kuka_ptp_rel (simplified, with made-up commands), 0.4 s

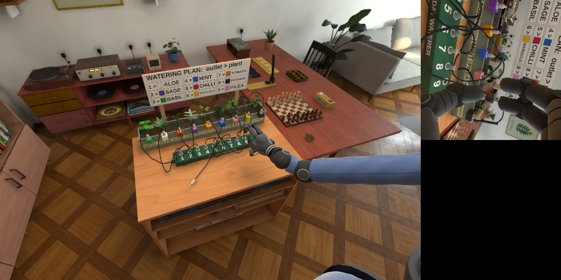R joints 56 64 -104 111 35 -27 58, 815 -313 213, 92 27 -27, 22 20 95, 22, tips 0 -23 159, 15 22 160, -15 22 160. Torso joints 905. Base. Camera 135 -21 920, 68 -9 -73, -14 -99 0

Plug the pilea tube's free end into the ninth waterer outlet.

PTP_REL {A1 3.78, A2 -0.57, A3 -5.21, A4 -0.13, A5 2.15, A6 -0.68, A7 -41.22}
GRIP(22.8)
